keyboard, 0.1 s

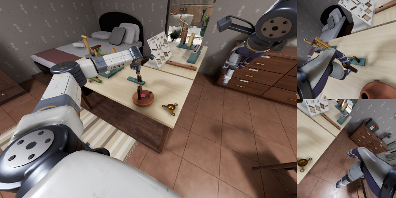R 311 218 347, 0 100 0, 50 0 86, 96, tips 15 -12 123, 21 106 124, 4 106 125, -13 107 122, -28 104 102. L -80 414 675, -1 100 7, 18 7 -98, 10, tips 15 -33 124, 24 -59 126, 6 -59 125, -10 -43 56, -22 -42 51. Camera 560, 0 72 69, 100 0 0

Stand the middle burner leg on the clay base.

L> d14 r4 s19 x10
